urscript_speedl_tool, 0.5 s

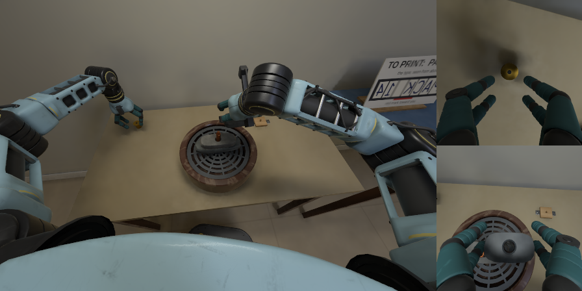R 58 329 347, -12 79 61, 98 0 19, 70, tips 18 -43 131, 19 43 131, -19 47 131, -19 -48 131. L -395 504 469, 0 100 0, 95 0 31, 45, tips 19 31 131, 19 -31 131, -19 -31 131, -19 31 131. Base. Head 7 56. Camera 564, 0 83 56, 100 0 0

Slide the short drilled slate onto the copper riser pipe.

speedl(in_tool([-0.028, -0.085, -0.002, -0.05, 0.00, 0.09]), a=5) # right
rq_move(94) # right
set_thumb([0.000, 0.000, 0.000]) # right
set_index([0.000, 0.000, 0.000]) # right
set_middle([0.000, 0.000, 0.000]) # right
set_ring([0.000, 0.000, 0.000]) # right
speedl(in_tool([0.000, -0.001, 0.000, 0.00, 0.00, 0.00]), a=5) # left
rq_move(151) # left
set_thumb([0.000, 0.000, 0.000]) # left
set_index([0.000, 0.000, 0.000]) # left
set_middle([0.000, 0.000, 0.000]) # left
set_ring([0.000, 0.000, 0.000]) # left
set_base([0.000, 0.000, 0.000])
set_head([0.00, 0.00])
